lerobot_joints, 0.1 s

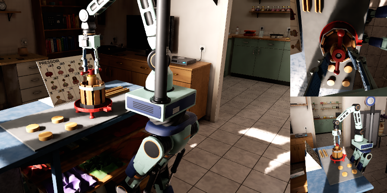R joints -30 10 -16 114 3 56 82, 421 102 1062, 0 0 -100, -94 -34 0, 56. Torso joints 382. Base. Camera -650 911 1363, 61 -72 -33, -76 -65 1
{"j1.pos": -29.6, "j2.pos": 9.7, "j3.pos": -16.3, "j4.pos": 114.0, "j5.pos": 3.0, "j6.pos": 56.5, "j7.pos": 82.0, "grip.pos": 40, "t1.pos": 381.6, "forward.pos": 0.0, "left.pos": 0.0, "turn_left.pos": 0.0}

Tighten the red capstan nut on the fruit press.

{"j1.pos": -29.7, "j2.pos": 8.7, "j3.pos": -16.4, "j4.pos": 113.0, "j5.pos": 2.6, "j6.pos": 58.4, "j7.pos": 82.3, "grip.pos": 40, "t1.pos": 381.6, "forward.pos": -0.1, "left.pos": 0.1, "turn_left.pos": 0.0}
